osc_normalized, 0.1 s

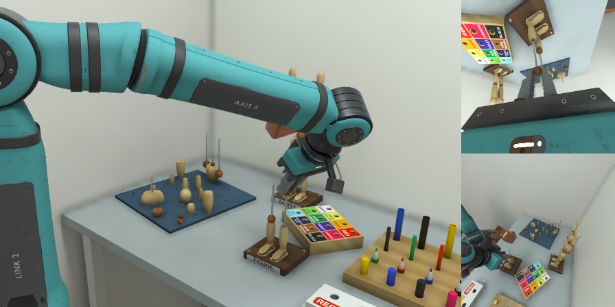R 547 -140 179, 13 56 -82, -97 23 0, 17. Camera -200 -627 577, 71 61 -34, 66 -75 2

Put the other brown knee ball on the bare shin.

[-0.001, 0.000, -0.092, 0.000, 0.000, 0.000, 1.00]
